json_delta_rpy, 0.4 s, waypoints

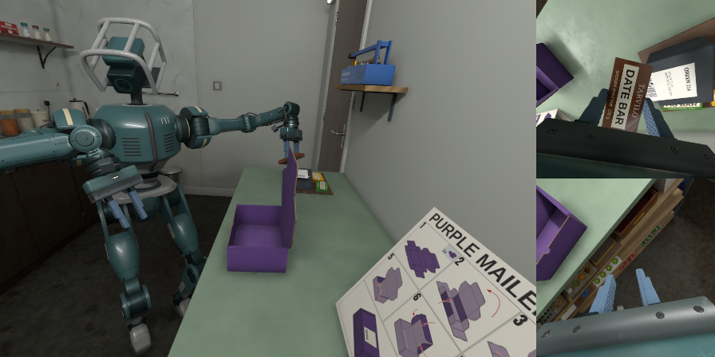R 451 -159 144, 43 21 -88, 20 -97 -14, 34. L 352 516 174, 32 -21 -93, -6 97 -24, 56. Base. Camera 1055 -280 469, -68 64 -36, 67 74 5

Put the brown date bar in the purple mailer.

{"right": {"position": {"x": -0.2, "y": -0.2, "z": -0.5}}, "left": {"position": {"x": 36.3, "y": -102.4, "z": 5.7}, "rotation": {"roll": 11.0, "pitch": -2.6, "yaw": -26.7}, "grip": 0.49}}
